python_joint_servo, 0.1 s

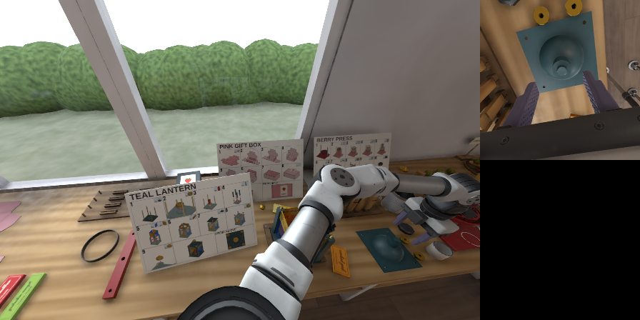R joints 41 95 99 59 81 85 -9, 460 -624 128, 0 0 -100, -100 2 0, 62. Torso joints 671. Base. Head -7 39. Camera 255 -10 674, 77 -9 -63, -12 -99 0
arm.servo_j([0.723, 1.660, 1.728, 1.029, 1.412, 1.482, -0.149])
arm.gripper.move(0.062)
torso.move(0.671)
base.move(0.000, 0.000, 0.000)
head.move(-0.122, 0.679)

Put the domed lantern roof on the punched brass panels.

arm.servo_j([0.722, 1.629, 1.745, 1.038, 1.430, 1.451, -0.157])
arm.gripper.move(0.050)
head.move(-0.124, 0.679)
